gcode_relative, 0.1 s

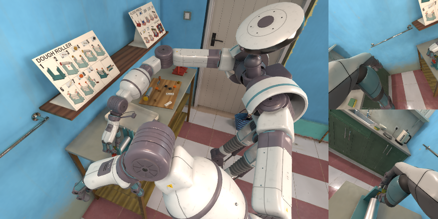R 799 173 955, 0 1 -100, 44 90 0, 16, tips 22 38 153, 33 73 155, 9 76 154. L 657 565 1295, 0 0 -100, -100 0 0, 119, tips 21 14 152, 30 -130 154, 6 -130 154. Base. Camera 516 785 1796, 1 -75 -67, -100 -1 0

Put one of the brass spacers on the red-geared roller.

T1 G91 G1 X0.2 Y0.0 Z-2.1 A0.0 B0.0 C0.0 S1.5
